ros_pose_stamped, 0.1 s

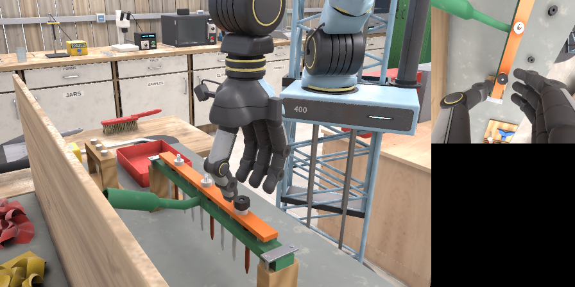R 666 -47 206, -1 0 -100, -93 35 1, 39, tips 0 -32 176, 30 29 178, 0 30 178, -30 29 178. Camera 1210 144 495, -85 -38 -36, -40 92 -1
pose: {position: {x: 0.6657, y: -0.0467, z: 0.2060}, orientation: {x: 0.568, y: -0.823, z: -0.002, w: 0.003}}
gripper: {position: 0.0387}
thumb: {thumb_x: 0.0000, thumb_y: -0.0324, thumb_z: 0.1756}
index: {index_x: 0.0303, index_y: 0.0291, index_z: 0.1779}
middle: {middle_x: 0.0000, middle_y: 0.0296, middle_z: 0.1781}
ring: {ring_x: -0.0303, ring_y: 0.0292, ring_z: 0.1779}

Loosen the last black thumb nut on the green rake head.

pose: {position: {x: 0.6658, y: -0.0475, z: 0.2061}, orientation: {x: 0.567, y: -0.823, z: -0.002, w: -0.002}}
thumb: {thumb_x: 0.0000, thumb_y: -0.0325, thumb_z: 0.1756}
index: {index_x: 0.0303, index_y: 0.0290, index_z: 0.1776}
middle: {middle_x: 0.0000, middle_y: 0.0304, middle_z: 0.1781}
ring: {ring_x: -0.0303, ring_y: 0.0295, ring_z: 0.1779}
